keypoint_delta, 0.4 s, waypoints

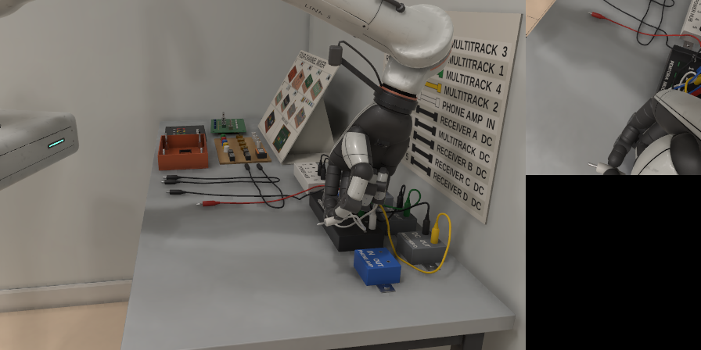R 115 323 679, -26 78 -57, -17 54 82, 0, tips 25 53 155, 26 79 157, 9 64 89, -15 61 80, -31 59 72. Base. Camera 422, 0 34 94, 100 0 0

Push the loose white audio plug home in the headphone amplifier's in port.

R509518548466407446477429434t502512494i502489494m500500500r500500500l501500500 B500500500
